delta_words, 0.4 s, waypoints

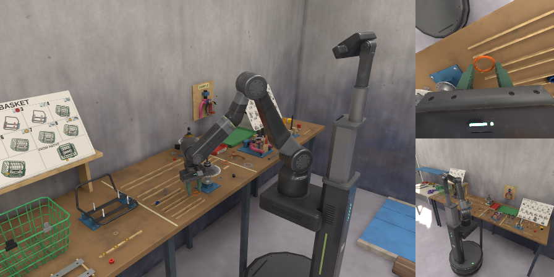R -70 762 1226, 5 99 9, -86 9 -50, 41. Base. Camera 812, 0 38 93, 100 1 0

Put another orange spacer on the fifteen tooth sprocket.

R right 21 up 113 away 41 tipaway 5 ccw 5 tipleft 7 close 10 B500500500
